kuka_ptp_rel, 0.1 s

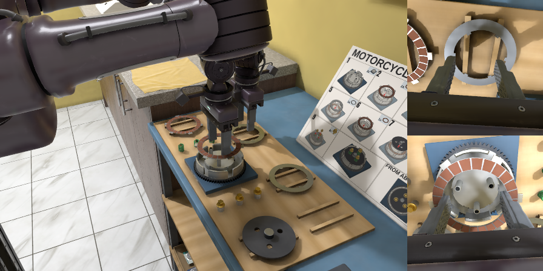R joints 97 10 -110 86 -71 7 -13, 478 -7 97, 0 0 -100, 1 100 0, 64. L joints 93 5 -128 49 -61 26 -40, 622 112 55, 0 0 -100, 0 -100 0, 51. Torso joints 763. Base. Camera 178 -635 580, 32 77 -55, 91 -40 -4

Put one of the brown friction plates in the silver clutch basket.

R: PTP_REL {A1 -0.53, A2 -0.16, A3 -0.31, A4 -0.36, A5 0.41, A6 -0.37, A7 -0.15}
R: GRIP(70.6)
L: PTP_REL {A1 -0.57, A2 -0.83, A3 -0.26, A4 -1.19, A5 0.15, A6 0.31, A7 -0.04}
